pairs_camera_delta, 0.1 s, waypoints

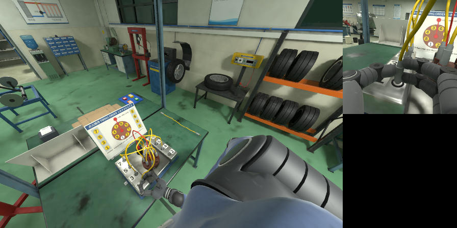R -195 438 764, -90 -22 37, 43 -61 67, 7, tips 0 -16 158, 15 12 160, -15 14 160. Base. Head -40 39. Camera 1732, 0 -77 -64

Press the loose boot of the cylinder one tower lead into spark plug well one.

position x=+0 y=+8 z=+7 rotation rx=-0.4 ry=-0.3 rz=-0.5 grip=-7 thumb thumb_x=+0 thumb_y=+17 thumb_z=-11 index index_x=+0 index_y=-15 index_z=-8 middle middle_x=+0 middle_y=-15 middle_z=-8 | base forward=+0 left=+0 turn_left=+0.0 | head pan=+0.9 tilt=+0.1
